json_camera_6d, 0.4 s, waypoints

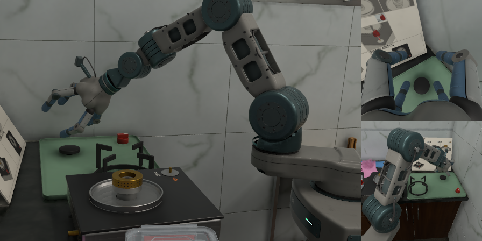R -325 -11 1318, -79 51 34, 57 42 70, 99, tips 0 -59 158, 59 0 157, 0 59 157, -59 0 157. Base. Camera 453, 5 -97 -26
{"arm": {"position": [-0.325, -0.011, 1.318], "rotation": [-0.210, -0.754, 0.622, 0.574, 0.420, 0.703], "gripper": 0.099, "thumb": [0.000, -0.059, 0.158], "index": [0.059, 0.000, 0.157], "middle": [0.000, 0.059, 0.157], "ring": [-0.059, 0.000, 0.157]}, "base": [0.000, 0.000, 0.000]}

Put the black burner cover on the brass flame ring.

{"arm": {"position": [-0.328, 0.044, 1.334], "rotation": [-0.211, -0.754, 0.622, 0.575, 0.419, 0.703], "gripper": 0.099, "thumb": [0.000, -0.059, 0.157], "index": [0.059, 0.000, 0.157], "middle": [0.000, 0.059, 0.157], "ring": [-0.060, 0.000, 0.157]}, "base": [0.000, 0.000, 0.000]}
